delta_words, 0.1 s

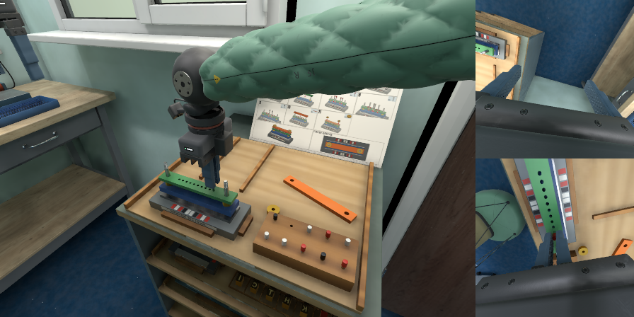R -62 314 384, 0 100 0, 45 0 89, 7. L -430 107 473, 0 100 0, -93 0 37, 110. Base. Camera 431, -2 56 83, 100 3 0

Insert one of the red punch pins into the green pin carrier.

R down 6 close 7 B500500500
